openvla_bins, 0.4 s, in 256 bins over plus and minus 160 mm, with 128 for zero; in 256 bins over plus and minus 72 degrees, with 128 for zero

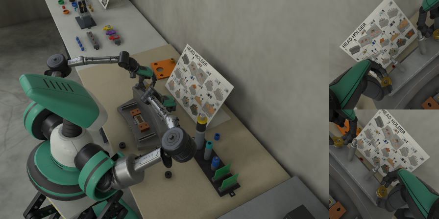R 3 11 1354, 1 67 74, 74 -51 45, 38, tips 15 20 125, 24 73 125, 7 73 125, -10 40 66, -21 39 59. L -91 -127 1481, 2 67 74, -95 23 -19, 22, tips 20 -28 124, 24 -66 125, 5 -65 125, -10 -43 56, -22 -42 51. Base. Camera 1168, -1 -67 -74

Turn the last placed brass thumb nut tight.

128 128 128 128 138 139 100 128 128 128 128 128 128 128 128 128 128 128 128 128 128 128 128 128 128 128 138 138 18 127 128 128 128 128 128 128 128 128 128 128 128 128 128 128 128 128 128
